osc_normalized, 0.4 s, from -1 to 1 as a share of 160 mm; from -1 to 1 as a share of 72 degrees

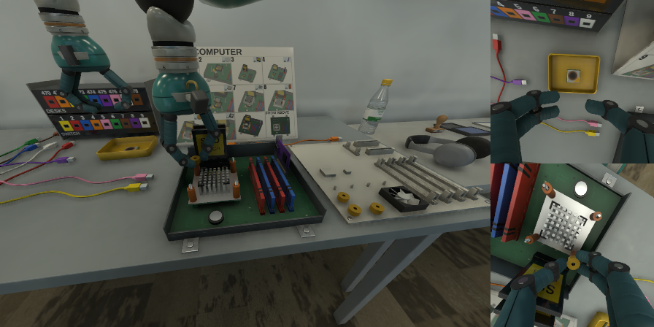R 485 45 72, 1 0 -100, -48 88 -1, 12, tips 0 -16 146, 12 13 147, -12 14 147. L 647 263 125, 9 1 -100, 6 -100 -1, 33, tips 0 26 130, 12 -24 131, -12 -25 131. Base. Head -8 33. Camera 196 -13 235, 83 -12 -54, -14 -99 0

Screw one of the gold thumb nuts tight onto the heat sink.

[-0.009, -0.006, 0.000, 0.009, -0.001, -0.657, 1.00, 0.000, 0.087, -0.037, 0.000, -0.062, -0.025, 0.000, -0.034, -0.022, 0.000, 0.000, 0.000, 0.000, 0.000, 0.000, 0.47, 0.000, 0.000, 0.000, 0.000, 0.000, 0.000, 0.000, 0.000, 0.000, 0.000, 0.000, 0.000, 0.000, 0.000]
